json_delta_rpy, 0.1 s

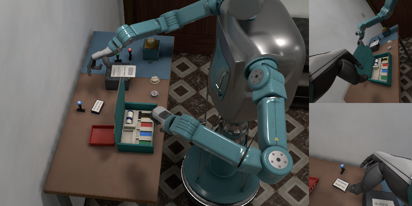R 632 -129 998, 18 47 -87, 90 -42 -4, 47, tips 16 4 124, 16 89 125, 6 44 75. L 418 255 1103, 14 -22 -97, -49 83 -26, 11, tips 15 -28 124, 15 -66 126, 6 -44 74. Base. Camera 540 1052 2213, -8 -63 -77, -99 13 0

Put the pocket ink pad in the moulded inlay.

{"left": {"grip": 0.11}, "base": {"forward": -2.2, "left": -25.6, "turn_left": 2.8}}
